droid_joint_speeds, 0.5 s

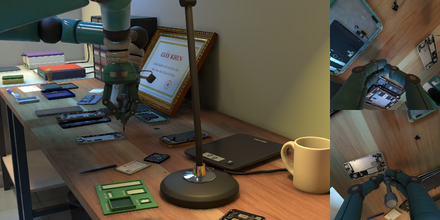R joints 129 55 -106 103 103 -65 92, 501 -107 73, 1 0 -100, 93 -37 1, 3, tips 0 -9 145, 12 9 146, -12 13 145. L joints 106 34 -73 59 -78 91 -91, 563 42 38, -28 -12 -95, -70 -65 29, 0, tips 0 6 145, 12 -4 146, -12 -3 146. Torso joints 380. Base. Camera 71 -1256 391, 43 87 -25, 90 -45 -2

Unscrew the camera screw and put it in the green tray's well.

[0.05, -0.02, -0.10, -0.03, 0.07, 0.07, 1.62, 1.00, 0.000, 0.000, 0.000, 0.000, 0.000, 0.000, 0.000, 0.000, 0.000, -0.01, -0.01, 0.00, -0.01, 0.00, 0.00, -0.01, 1.00, 0.000, 0.000, 0.000, 0.000, 0.000, 0.000, 0.000, 0.000, 0.000, 0.002, 0.000, 0.000, 0.000]
